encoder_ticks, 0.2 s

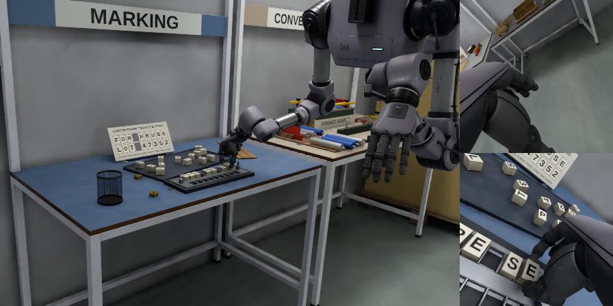R joints -30 16 109 -23 -80 97, 233 -451 39, 0 0 -100, 11 -99 0, 13, tips 15 27 124, 22 65 125, 5 45 63, -12 43 56, -28 40 51. L joints -4 7 139 -9 -101 23, 380 331 260, 1 0 -100, -91 -42 -1, 96, tips 15 12 123, 26 -105 124, 5 -106 125, -16 -106 122, -40 -102 103. Torso joints 509. Base. Camera 1109 854 501, -54 -80 -26, -83 55 5
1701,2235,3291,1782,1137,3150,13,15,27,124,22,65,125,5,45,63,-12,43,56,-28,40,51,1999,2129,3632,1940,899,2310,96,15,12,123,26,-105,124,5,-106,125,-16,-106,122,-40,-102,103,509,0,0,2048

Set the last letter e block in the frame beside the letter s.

1703,2232,3283,1780,1143,3151,0,18,41,121,21,52,121,5,45,63,-12,43,56,-27,39,52,1999,2129,3632,1941,899,2310,96,15,12,123,26,-105,124,5,-106,125,-16,-106,122,-40,-102,103,509,0,0,2048
